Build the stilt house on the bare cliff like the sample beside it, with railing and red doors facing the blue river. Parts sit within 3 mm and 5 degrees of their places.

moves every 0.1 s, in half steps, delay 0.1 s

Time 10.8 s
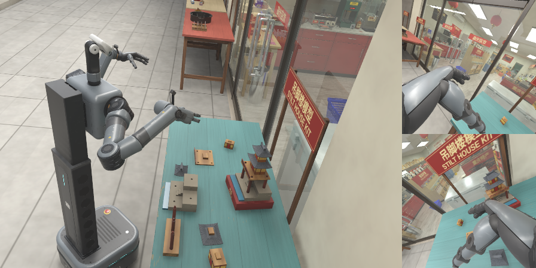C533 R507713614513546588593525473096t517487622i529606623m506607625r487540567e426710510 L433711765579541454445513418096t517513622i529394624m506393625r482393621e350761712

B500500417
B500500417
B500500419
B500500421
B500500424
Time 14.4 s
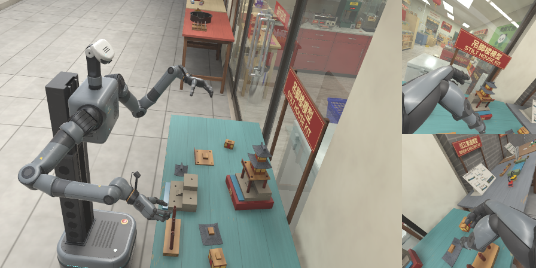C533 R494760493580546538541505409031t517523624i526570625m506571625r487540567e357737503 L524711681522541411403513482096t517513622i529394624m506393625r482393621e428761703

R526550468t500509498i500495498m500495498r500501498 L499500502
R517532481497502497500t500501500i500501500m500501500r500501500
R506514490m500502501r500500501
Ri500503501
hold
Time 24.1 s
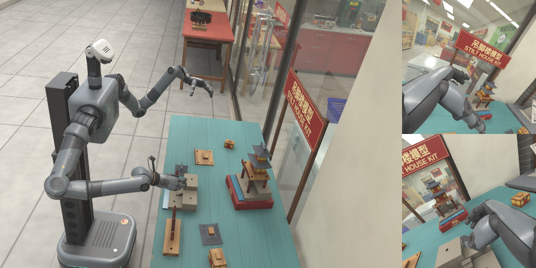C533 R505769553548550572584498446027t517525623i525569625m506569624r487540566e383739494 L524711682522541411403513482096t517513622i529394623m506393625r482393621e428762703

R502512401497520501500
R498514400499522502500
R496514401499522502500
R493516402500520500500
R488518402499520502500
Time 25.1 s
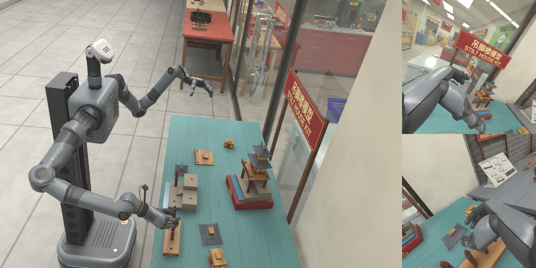C533 R502778500568553550560499420027t517525623i525569625m506569624r487540566e371727492 L524711681522541411403513482096t517513622i529394623m506393625r482393621e428761703

R497510486
hold
hold
hold
R500512500
R500526500497502501500
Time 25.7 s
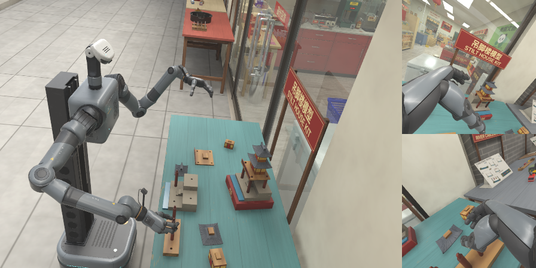C533 R501780498570553549558499418027t517525623i525569625m506569624r487540566e370727492 L524711681522541411403513482096t517513622i529394623m506393625r482393621e428761703

R500538500
R498546499500500500500
R498548499
R500550500
R502550501
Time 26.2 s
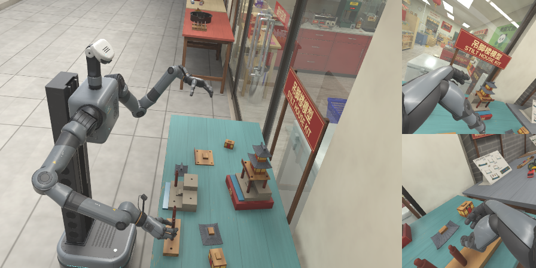C533 R501790497570553548557499418027t517525623i525569625m506569624r487540566e372733494 L524711681522541411403513482096t517513622i529394623m506393625r482393621e428761703

R500546500t500502500i500497500m500497500
R498540499t500504500i500495500m500495500
R500530500i500495500m500495500
R500516500t500503500i500495500m500495500
Rt500503500i500495500m500495500
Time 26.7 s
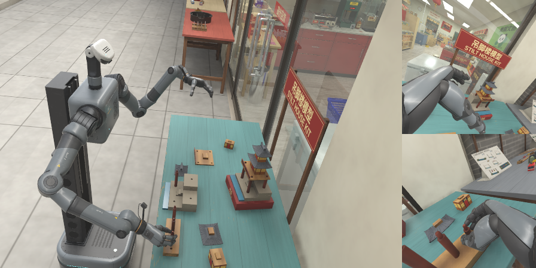C533 R501802497570553548557499418019t517528623i525564625m506564624r487540566e376738495 L524711681522541411403513482096t517513622i529394623m506393625r482393621e428761703

Rt500503500i500495500m500495500
R498500499t500503500i499495500m500495500
R500500500t500499500i499494500m500497500
R500500500t500503499i500498499m500499499
Rt500508498i500498498m500498498r500500498
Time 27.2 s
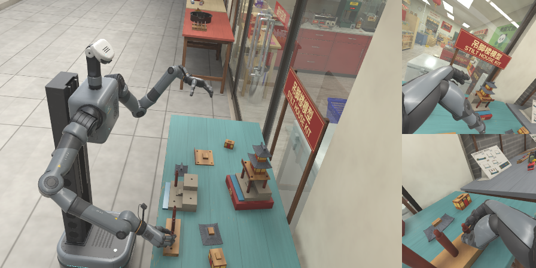C533 R501803497570553548557499418012t517529624i524558625m506558625r487540566e376738495 L524711681522541411403513482096t517513622i529394624m506393625r482393621e428761703

Rt501512497i500498498m500497498r500500497
Ri500496498
Rm500495499r500500497
Ri500495499m500495498r500500497
Rr500500497
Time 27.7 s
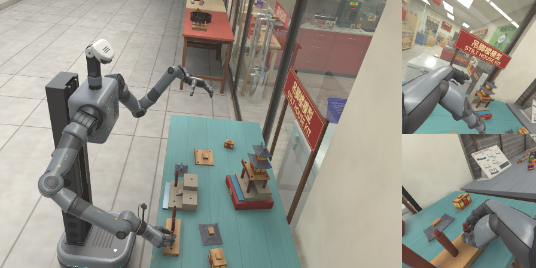C533 R501803497570553548557499418010t517532623i525558624m506559625r487540562e376738495 L524711681522541411403513482096t517513622i529394623m506393625r482393621e428761703

R500498500t501511497i500494498m500494497r500500497
R499488502t501516495i499492497m500492497
R499472502t501517495r500501497
R500448500i499492497
R499428502m500492496
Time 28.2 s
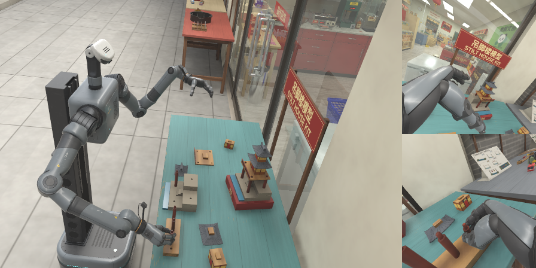C533 R501800497570553548557499418009t517532623i524558624m506558624r487541559e375737495 L524711681522541411403513482096t517513622i529394623m506393625r482393621e428761703

R502412505m500491496r500501499
R505406513500498500500
R518420540500490500500
R530444569500484500500
R538464587500480500500
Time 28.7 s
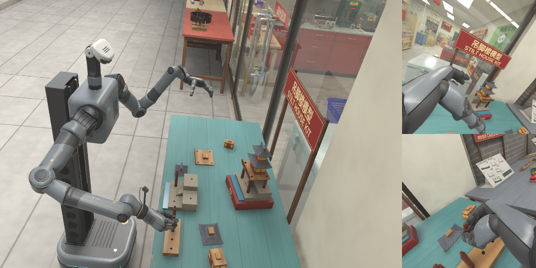C533 R503778502568553550560499420009t517532623i524558624m506558624r487542557e371729493 L524711681522541411403514482096t517513622i529394624m506393625r482393621e428761703

R538476596501478498500
R533486598501478498500
R530492599500478500500
R529496598500480500500
R526498599500480500500
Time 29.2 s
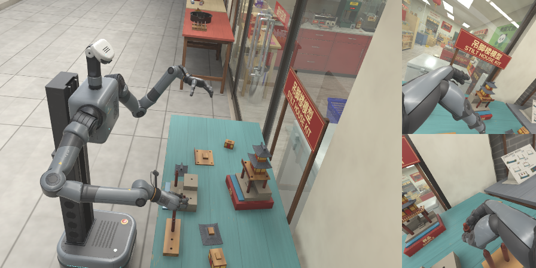C533 R512772528557553562574498433009t517532623i524558624m506558624r487542557e383733491 L524711681522541411403513482096t517513622i529394623m506393625r482393621e428761703

R523500601500478500500
R521502602500478500500
R518504603500480500500
R516508604500480500500
R512512602500478500500
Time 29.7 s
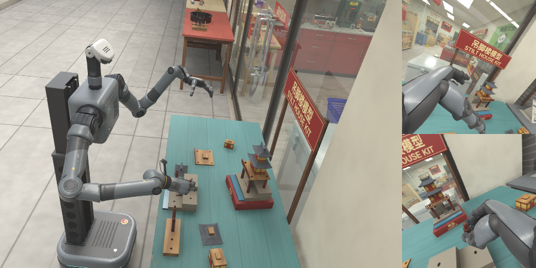C533 R518772556544553572586498449009t517532623i524558624m506558624r487542557e397741494 L524711681522541411403513482096t517513622i529394624m506393625r482393621e428761703

R511516600500480500500
R508522592500482500500
R506526580502484501500
R503528551500490500500t502517494r500501500
R501528520500496500500
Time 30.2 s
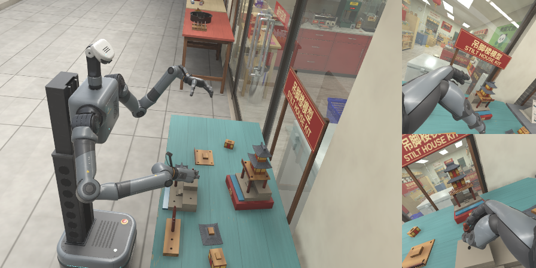C533 R521778584530553579594499466009t517532623i524558624m506558624r486542557e412749503 L524711682522541411403513482096t517513622i529394624m506393625r482393621e428761703

R498518504
hold
R498500499
hold
R500500500
